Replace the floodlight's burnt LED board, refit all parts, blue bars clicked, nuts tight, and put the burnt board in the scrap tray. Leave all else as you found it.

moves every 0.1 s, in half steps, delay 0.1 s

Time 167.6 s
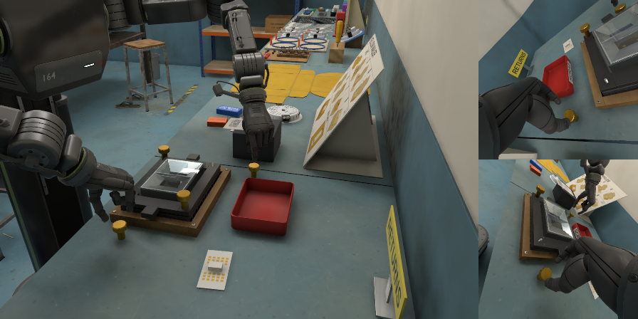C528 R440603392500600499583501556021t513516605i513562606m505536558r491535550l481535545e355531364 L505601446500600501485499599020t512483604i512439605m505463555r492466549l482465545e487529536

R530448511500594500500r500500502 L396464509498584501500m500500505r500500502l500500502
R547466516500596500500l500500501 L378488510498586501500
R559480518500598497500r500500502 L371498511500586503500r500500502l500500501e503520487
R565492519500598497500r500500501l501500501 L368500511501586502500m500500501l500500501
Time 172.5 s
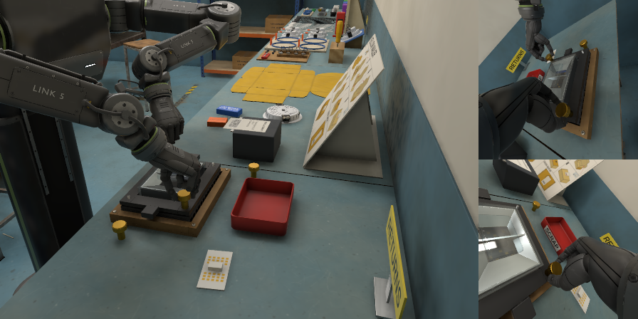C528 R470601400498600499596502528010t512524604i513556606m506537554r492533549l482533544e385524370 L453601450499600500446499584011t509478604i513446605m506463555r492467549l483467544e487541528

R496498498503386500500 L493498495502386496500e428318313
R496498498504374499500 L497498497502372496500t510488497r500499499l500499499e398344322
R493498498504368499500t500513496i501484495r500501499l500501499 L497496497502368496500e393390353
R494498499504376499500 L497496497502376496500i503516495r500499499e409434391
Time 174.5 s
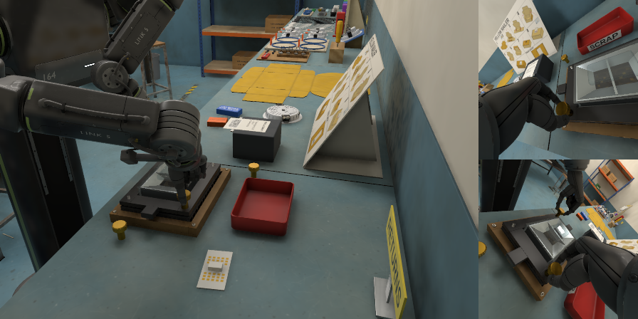C528 R470601400501600500499500600011t512523604i513556606m506537553r491536547l482535543e401541378 L453601451499600500404499472011t514477604i513445605m506462553r492465547l482465543e465507486

hold
Rt503511497i502485495 Lt504489497i502514496r500499500l500499500
R497498500500506500500t501505499i501493498 L499498496500504500500t501495499i500506498
R496498498500514500500t499500500i500501500 L499498490502512499500t499500500i500499500r500501500l500501500
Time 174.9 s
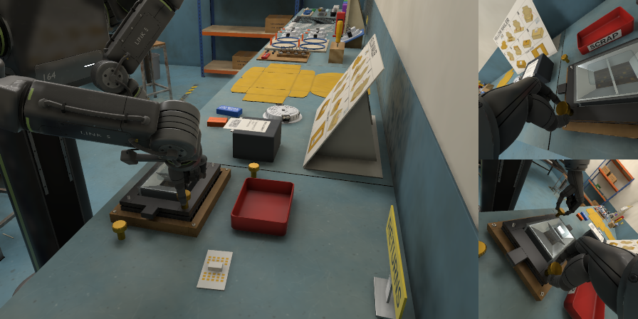C528 R470601400501600500499500600011t512523604i513556605m506537553r491536547l482535543e401541378 L453601451499600500404499472011t515477604i513445605m506462553r492464547l482465543e465507486

R497496497501540502500t500499500i500501500 L499498490502538499500t500501500r500501500l500501500e513506513
R497498497500570503500t500498500i500501500 L499498493502570499500t501502500i501499500e523500528
R499498498498602501500t500497500i500501500 L499498498500602500500t501502500i500499500
R498498501498624501500t500496500i500502500e423458458 L498498501500624500500t501504500i501497500
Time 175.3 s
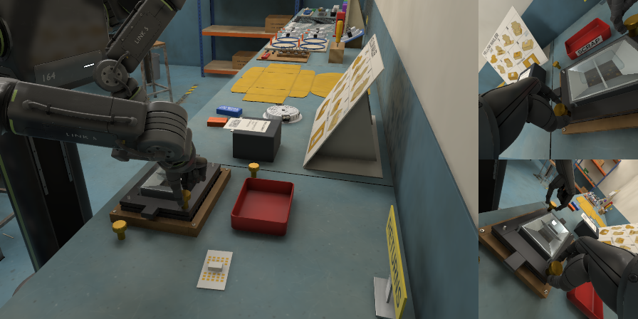C528 R470601399499600499531501595015t512521604i513561606m506537553r491536547l482535543e394539373 L453601449500600501400500504015t514479604i513442606m506462553r492465547l482466543e468506489

R498496504500628497500t501495500i500502499m500499504r500500503l500500502 L497498503498626501500t500504500i500495500m500501504r500501502l500500502e550498586
R498496504503618497500i500502499m500499506r500499503l500499502 L495498504500616500500t499504500m500500505r500501505l500501502e566526604
R499496506503606497500m500499506r500498506l501498505 L498498504498604501500m500500505l501501505
R499496506503594497500m500500505r500500504l500499503e507416515 L501498504497596500500m500500505l500500503e552530603
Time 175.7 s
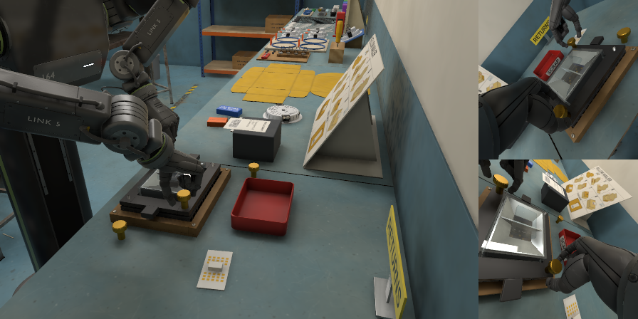C528 R470601399499600498581502558020t512517604i513563605m506536558r491535549l482534545e386531369 L452601449500600501421499561021t514483604i513437606m506463557r492466550l481466545e474506499

R496496508502588499500i500499500r500500502e508450509 L501498504497590500500r500500502l500500502e541528599
R495496507502586499500r500500502l500500501e495506497 L500500503499586498500m500501503r500500502l500500501
R498498504502592499500m499501501l501500501e495548491 L498500501500592500500t499500500l500500501
R502496499500612497500l501500501 L500500500500610500500r500500502l500500501
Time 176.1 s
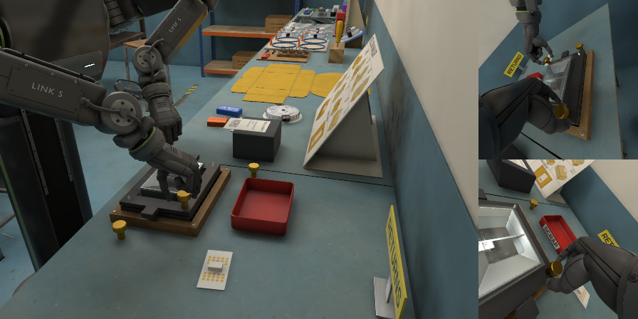C528 R469601400498600500599502511020t512516604i513563605m506536561r491534553l482533548e386522371 L453601450500600501463500593022t513484604i513437606m506463561r492466553l482467548e482510515

R503496497499616496500m500500501r500500502l500500501 L498500501498614501500l500500501
R503496500499594496500l500500501 L501498502498590501500l501501502
R501496502497564497500l500500501 L501498504498560501500m500500501r500500501
R501498502499542498500e530500514 L500498503500540500500
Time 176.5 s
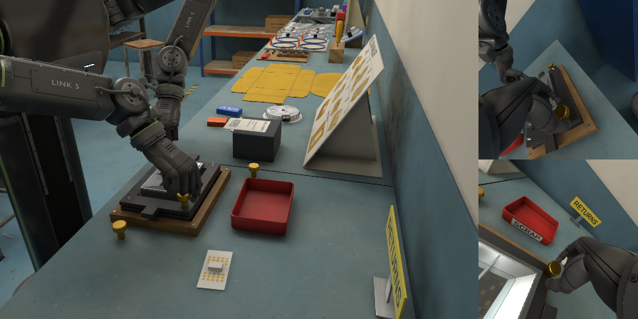C528 R470601400500600500587500451021t512516604i513563605m505536562r491534555l482533549e390530371 L453601450501600500523500597021t512484604i513437606m506464562r492466555l482467550e479502518

R498498501500534500500l501500501e527490514 L498498501500534500500
R498498501500532500500 L499496498498532501500
R498500501500532500500 L497498500500530500500e494494484
R498500501498530501500 L498500501500530500500
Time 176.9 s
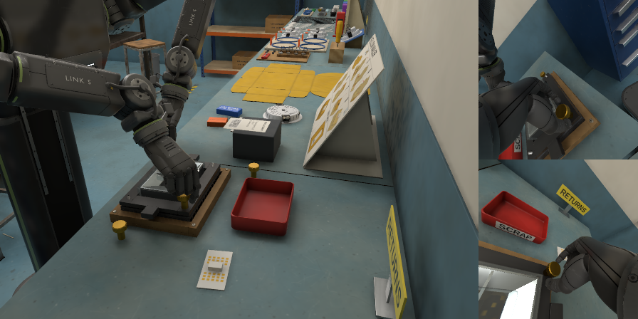C528 R470601400500600500577500436021t512516604i513563605m505536563r491534556l482533550e393529373 L453601449500600499540500592021t512484604i513437606m506464563r492466556l482468550e477500516

R498500501498530501500e526492515 L498502504503530500500
R498500504500538503500e535480523 L501500504502540499500
R500500503501572502500e565458550 L500500503502570499500e513532494
R500498503500602500500e590444576 L498498501500602500500
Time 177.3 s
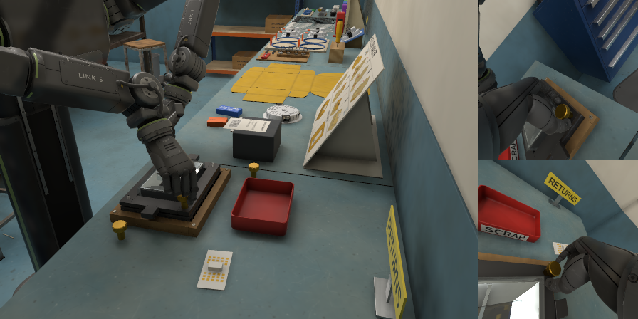C528 R470601400499600501558501419020t512516604i513563605m505536563r491534556l482533550e400527377 L452601450500600500562500578021t512484604i513437606m506464563r492466556l482468550e478501514

R500496503498614501500e595436592 L501500502500612500500
R501496502497602500500e581444591 L503500503500600500500e519562479
R500496503497568500500t503497501 L500498503500566500500
R500496503
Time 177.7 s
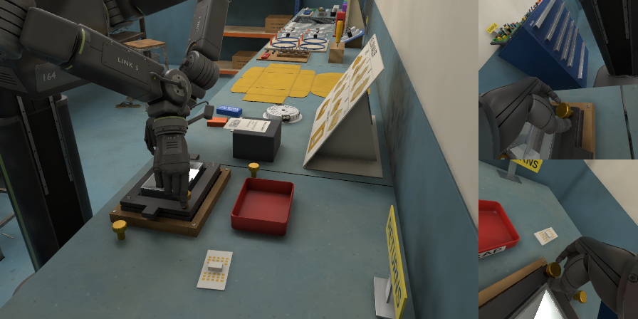C528 R470601400500600501508501400018t511519604i513563605m505536563r491534556l482533550e411519388 L453601449500600500594500535021t512484604i513437606m506464563r492466556l482468550e480508511

Rt503497501
hold
Rt499500500
Rt499502499 L498500501i500501500
